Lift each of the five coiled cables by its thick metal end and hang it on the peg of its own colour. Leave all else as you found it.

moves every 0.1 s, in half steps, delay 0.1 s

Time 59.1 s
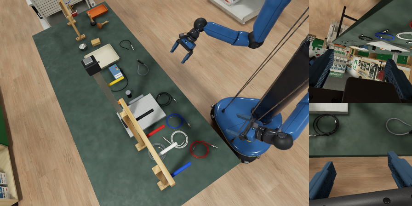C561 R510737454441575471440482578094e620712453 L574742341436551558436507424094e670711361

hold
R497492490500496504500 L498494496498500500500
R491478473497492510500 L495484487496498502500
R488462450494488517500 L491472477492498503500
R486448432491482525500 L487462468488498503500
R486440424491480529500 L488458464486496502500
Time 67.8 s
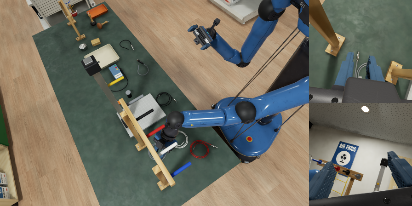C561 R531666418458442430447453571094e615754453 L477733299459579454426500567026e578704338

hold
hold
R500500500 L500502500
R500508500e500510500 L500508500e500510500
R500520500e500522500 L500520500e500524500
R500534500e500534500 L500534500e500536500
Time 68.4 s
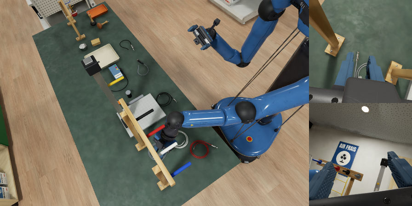C561 R531667417458441430447453571094e615755453 L477734299459579455426500567026e578705338

R500544500e504540498 L500546500e502542500
R500552500e510542499 L500552500e502546500
R500546500e506542499 L500544500e502544500
R502542500e502540500 L500540500e500542500
R502538500e500540500 L500538500e500542500
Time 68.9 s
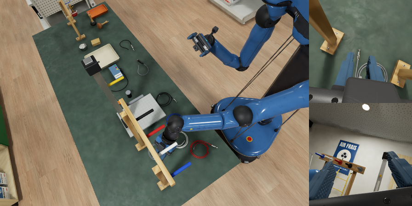C561 R531679417458442430447453571094e616765453 L477746299459579455426500567026e578716338

R500538500e500540500 L500538500e500542500
R500536500e498540500 L500536500e500540500
R500538500e500540500 L500538500e500540500
R502538500e500540500 L500538500e500540500
R502540500e500540500 L502540500e500542500
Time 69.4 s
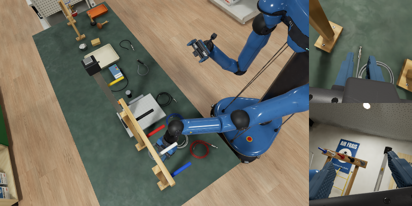C561 R531690417458441430447453571094e616776453 L477757299459579455426500567026e578727338

R500538500e498540500 L502536500e500542500
R500530500e492540501 L500528500e498538500
R500516500e490526501 L500516500e498524500
L500504500
hold
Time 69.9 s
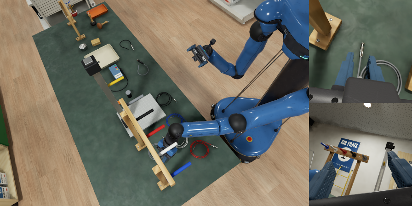C561 R531699417458442430447453571094e615787453 L477766299459579455426500567026e578737338

hold
hold
R500500500
L496506496
L487512488
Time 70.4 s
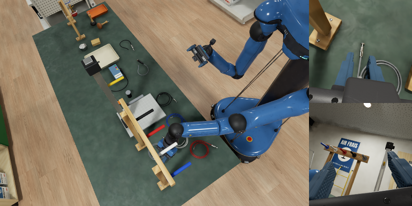C561 R531699417458442430447453571094e615787453 L477766299459579455426500567026e578737338

L480520484
L476526479
L478526481
L485520486500498502500
L493516491
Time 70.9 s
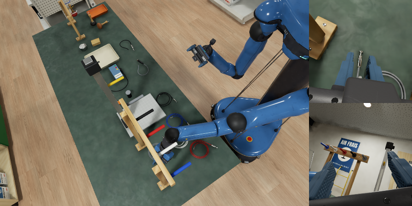C561 R531699417458442430447453571094e615787453 L471772294459579455426500567026e574727335

L496514496500500500500
L498512498
L498512498
L498510498
L500510498
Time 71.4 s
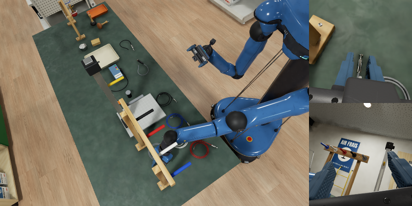C561 R531699418458442430447453571094e615787453 L470776293459579454426500567026e572722335

hold
hold
L500506498500500500474
L500502498
L500500498
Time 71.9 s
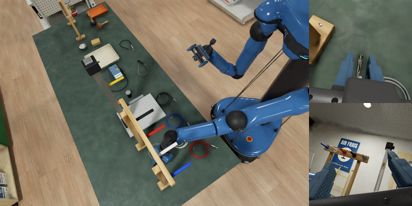C561 R531699418458441430447453571094e615787453 L470776293459579454426500567026e572721335

hold
hold
hold
hold
hold
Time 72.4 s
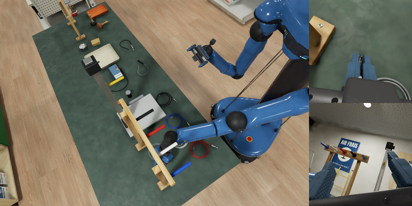C561 R531699417458442430447453571094e615787453 L470776293459579454426500567008e573722334

hold
L500484500
L498466500
L498446502500500502500
L498428504497500508500
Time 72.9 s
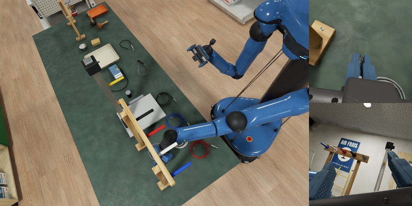C561 R531699417458442430447453571094e615787453 L470771293459579454426500567008e573722335

L495414509492502515500
L492404513490502521500
L494396515487500525500
L496392520487500529500
L496392522484500530500
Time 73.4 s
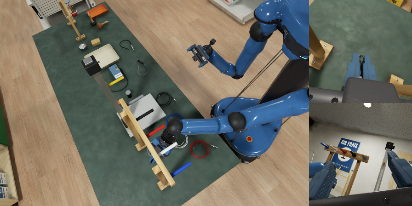C561 R531699417458442430447453571094e615787453 L468745296445566448427492568008e575731337

L500398520484500530500
L513412528484500530500
L532430536484502530500
L556454543484502530500
L575470549486500531500
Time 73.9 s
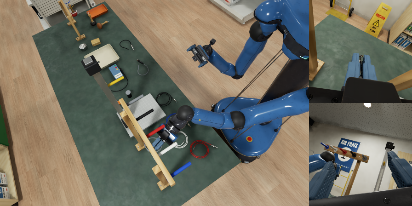C561 R531699417458442430447453571094e615787453 L473721304429539442432482571008e580741343

L585478550486500531500
L587482552484500530500
L588484554484500530500
L587480552486500531500
L579472549486500531500
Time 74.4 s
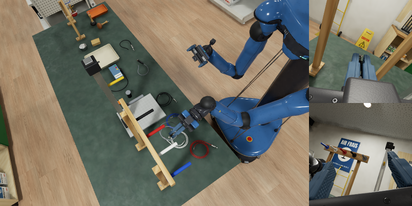C561 R531699417458442430447453571094e615787453 L497715319421509439439473575008e598764352

L565460546484500532500
L538442539484500532500
L511424531484500530500
L491406525484502530500
L477396522486502531500
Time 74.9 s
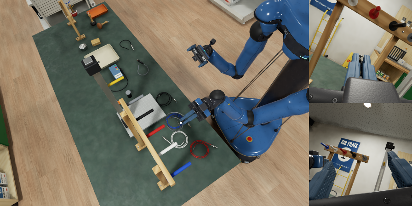C561 R531699417458442430447453571094e615787453 L508699330423477440448467579008e608771357

L474394519486502531500
L474394519484502530500
L474394519484500530500
L476394519486500531500
L478402520487502529500
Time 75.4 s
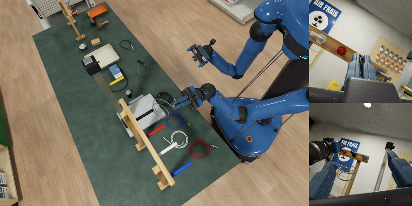C561 R531699417458442430447453571094e615787453 L501669335434448446459465584008e595760359

L480412518487502525500
L484428514490502521500
L489444511492502515500
L491464509493502509500
L495478506495500506500
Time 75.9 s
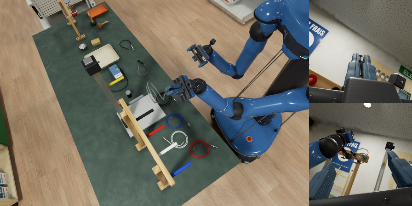C561 R531699417458442430447453571094e615787453 L496650339445432452467466588008e584747360

hold
hold
hold
hold
hold
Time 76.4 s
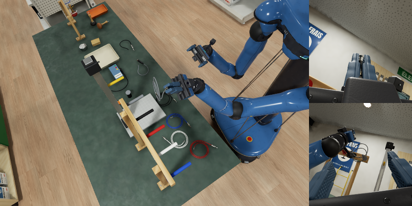C561 R531699417458442430447453571094e615787453 L495647340446429454468467589008e583746360

L500498500
hold
hold
hold
hold
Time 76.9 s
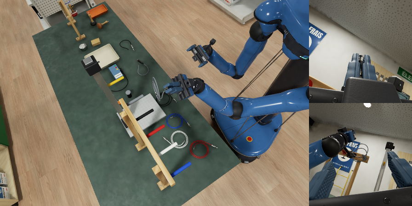C561 R531699417458442430447453571094e615787453 L495647340446430454467467588008e583746360

hold
hold
hold
L492498495
L483496490
L474494483
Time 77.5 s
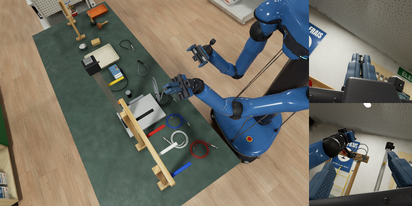C561 R531699418458442430447453571094e615787453 L494647339446429454467467588008e582745360

L464494476
L461496473
L459496475
L457496475
L455498473502502500500
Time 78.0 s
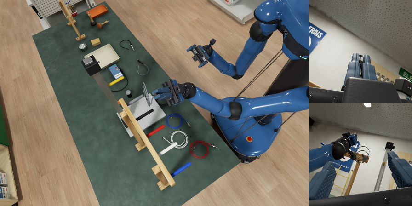C561 R531699417458442430447453571094e615787453 L485646333447429454467467588008e578738356

L456504479504502500500
L459512487506502503500
L467528504511502505500
L477540524517504506500
L486552537521504506500
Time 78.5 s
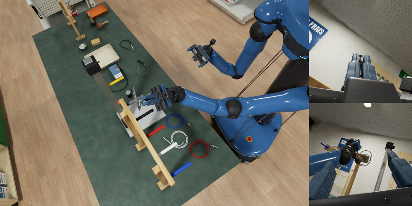C561 R531699417458442430447453571094e615787453 L473650330448431450470460587008e574729355

L492560539525504507500
L495570528530502503500
L496574516532502498500
L497580506535502496500
L500584498537502494500
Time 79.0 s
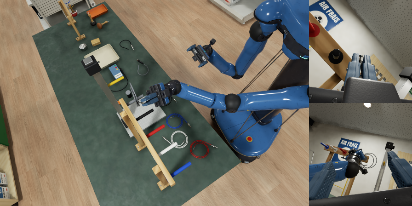C561 R531699418458442430447453571094e615787453 L471669337448445435474437573008e575730363

L500584496537500494500
L501584492536498498500
L503584490536498500500
L503584490536498500500
L503584490536496500500
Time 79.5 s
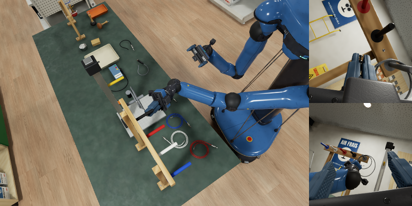C561 R531699418458442430447453571094e615787453 L471693335447472420473416548008e577733367

L503582488536496500500
L503580490536496500500
L505574492534496500500
L502556496524498501500
L502534498514498500500
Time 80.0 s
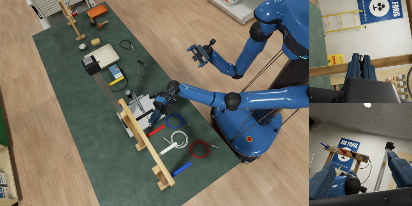C561 R531699417458442430447453571094e615787453 L472714333450499413472405517008e577734368

L502514498
L500502500502500500500
hold
hold
hold
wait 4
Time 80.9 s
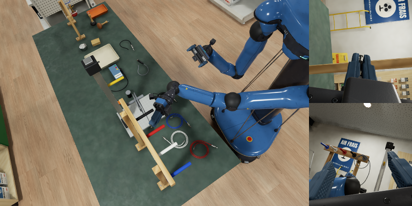C561 R531699417458442430447453571094e615787453 L472717333451503413472405513008e577734368

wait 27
L502500500500500500519
hold
hold
L500498500
hold
hold
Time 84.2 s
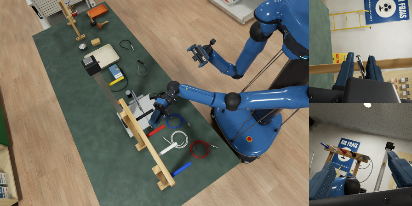C561 R531699417458442430447453571094e615787453 L472717333451503413472405513027e578734368

hold
hold
hold
L513500508
L528500517
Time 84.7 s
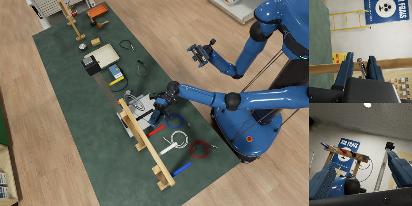C561 R531699417458442430447453571094e615787453 L473717333451503413472405513027e578734368

L541504525496506496500
L549508528495510493500
L540514519491516489500
L525518509487520487500
L516522502486524484500
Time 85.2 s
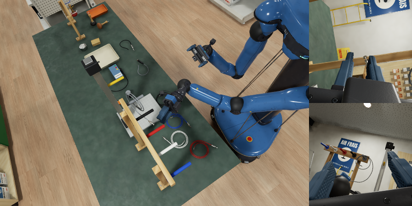C561 R531699418458441430447453571094e615787453 L483720339442502419468408521027e587749369

L512522499484526484500
L512522499484526484500
L512522501484526482500
L512522501484526482500
L512524501484526484500
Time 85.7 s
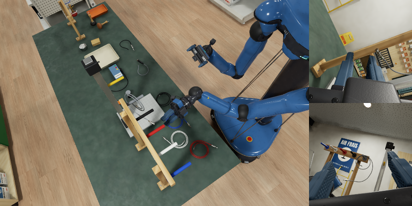C561 R531699417458442430447453571094e615787453 L486726339424503435461418543027e598763364

L512524499484526484500
L512524501486528484500
L512524501486528482500
L514524502484526482500
L514524502484526484500
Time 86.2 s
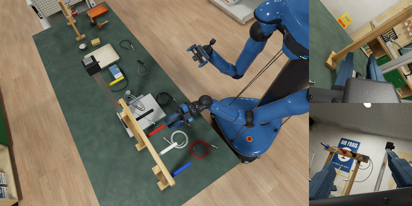C561 R531699417458442430447453571094e615787453 L490733339410508456463433564027e608771357

L514526502484526484500
L514526502484526482500
L514524502484526482500
L516526502486526482500
L516526502486528482500
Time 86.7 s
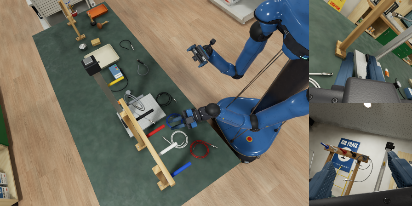C561 R531699417458442430447453571094e615787453 L493740340405517475470448580027e615776352

L516526502484528482500
L516526502484526484500
L516526502484526484500
L516526502484528482500
L516526502484528482500
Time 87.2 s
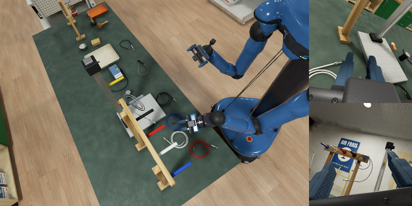C561 R531699417458442430447453571094e615787453 L498748341405532499487466593027e618777347

L514524500486526482500
L508524499486526482500
L502522498484528482500
L495518493484528482500
L487516490484526482500
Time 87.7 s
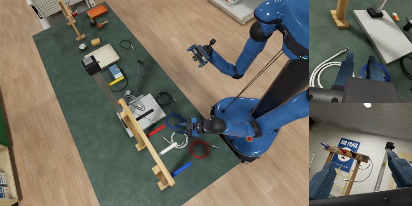C561 R531699417458442430447453571094e615787453 L501754341413547515506480598027e614775343

L483514490484526482500
L483512490484526482500
L483512488486526482500
L481512488486526484500
L481512488484526484500
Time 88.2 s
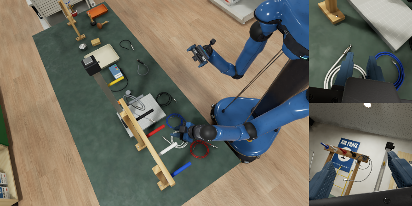C561 R531699417458442430447453571094e615787453 L496759337430565528531492595027e602766337

L483512488484526482500
L483510486484526482500
L483510486484526482500
L483512486484526482500
L483512486484526484500
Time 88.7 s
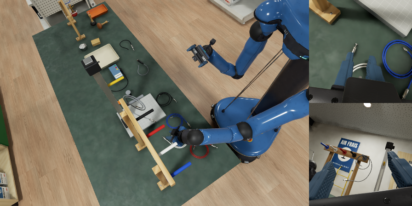C561 R531699417458442430447453571094e615787453 L491762334448579533551498586027e590753333

L485508488486524484500
L487506490487522487500
L491504491491516491500
L497502494495508493500
L500500496496504498500
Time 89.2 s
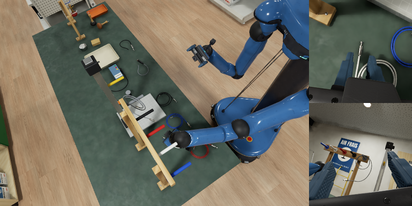C561 R531699418458442430447453571094e615787453 L487764331467589532569500572027e580739331

L500500500
hold
hold
L493510505
L488520513500498500500
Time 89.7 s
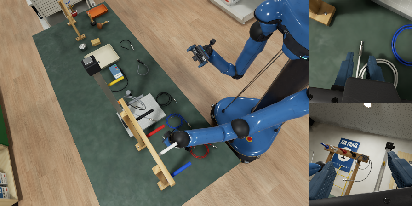C561 R531699417458442430447453571094e615787453 L487765331468590531570500571027e580737331

L484530518500496500500
L484534520
L488530517500498500500
L493522511
L495516506
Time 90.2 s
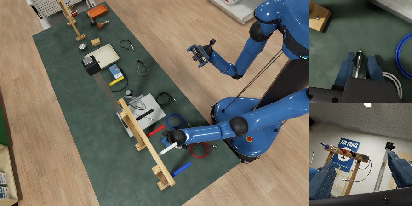C561 R531699418458442430447453571094e615787453 L483773335468590530568500573027e579737334

L498512502
L498512502
L500512502
L500508502
L500508500
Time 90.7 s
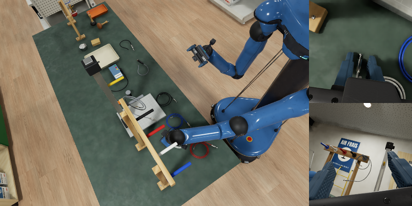C561 R531699417458442430447453571094e615787453 L483776336468590530568500573027e579737334

hold
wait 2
L500504500500500500473
L500500500
hold
hold
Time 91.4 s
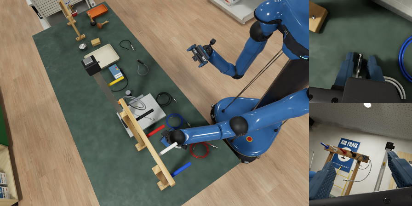C561 R531699418458442430447453571094e615787453 L483776336467590530568500573027e579737334

hold
hold
hold
hold
L500484500
L500466500
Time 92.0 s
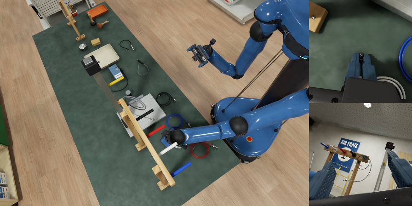C561 R531699418458442430447453571094e615787453 L483776336467590530568500573008e579737334

L500444500500498502500
L502428500501496506500
L506416499502494514500
L510408497503490523500
L514400498507488529500
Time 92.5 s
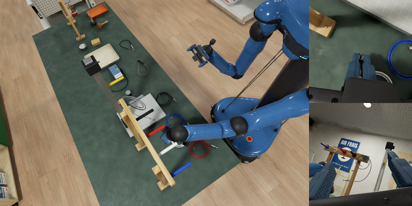C561 R531699418458442430447453571094e615787453 L483760336461587530566504575008e579737334

L516394500507486531500
L518394500507486531500
L522398502506486533500
L531410512506486533500
L542424521506486533500
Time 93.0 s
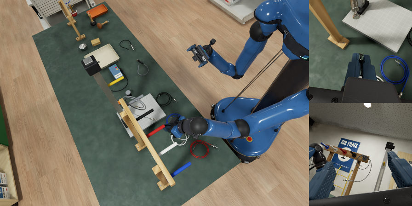C561 R531699417458442430447453571094e615787453 L488732336434570527552517584008e584745333

L555440526506486533500
L561450527506486533500
L555450514507486531500
L543444495507486531500
L529436475506486533500
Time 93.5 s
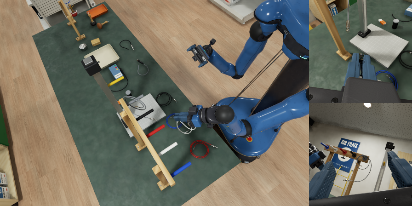C561 R531699418458441430447453571094e615787453 L502714341412544519533526591008e593758338

L518430462506486533500
L515430455506486533500
L513428453504484533500
L516426451504484533500
L518424452506484535500
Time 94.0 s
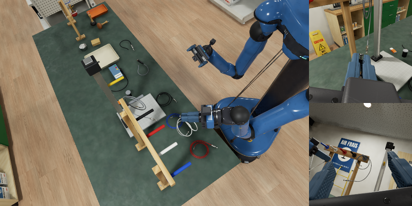C561 R531699417458442430447453571094e615787453 L508695331401514507511527596008e597761335

L518426452506486535500
L518428452506486533500
L518428452506484533500
L520426452506484533500
L520426452506484533500
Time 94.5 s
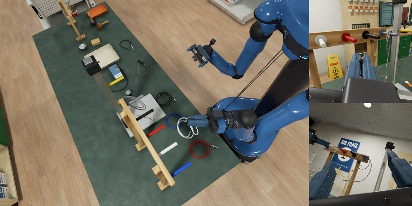C561 R531699417458442430447453571094e615787453 L513675318402482493489522597008e597760330

L520428452504484533500
L522430452504484533500
L522430452506486533500
L521434456507486531500
L521440460505486529500
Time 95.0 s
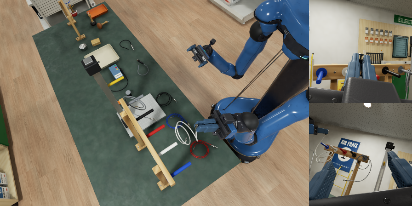C561 R531699417458442430447453571094e615787453 L519655304414454478470511595008e595757327

L518450468503490525500
L513464477502492518500
L510476485503494512500
L507484493
L502492496500500502500
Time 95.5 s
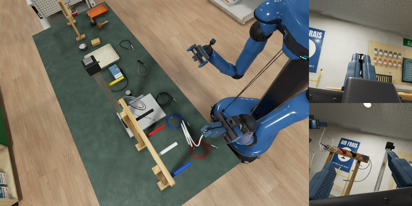C561 R531699417458442430447453571094e615787453 L523643296427439469461501592008e593753325

L500498498500500502500
hold
hold
hold
hold
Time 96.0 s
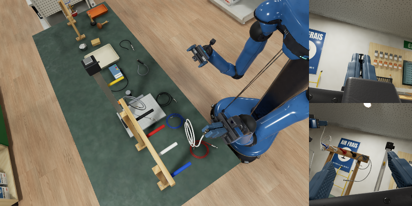C561 R531699417458442430447453571094e615787453 L523642296428438469460500592008e592753325

hold
L495498493
L488494485
L478492477
L473490471
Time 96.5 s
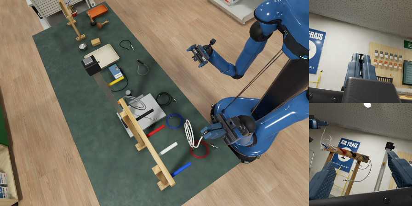C561 R531699418458442430447453571094e615787453 L522642294428438469460500592008e592752324

L471490469
L467492468
L463494470
L459496471
L455498471
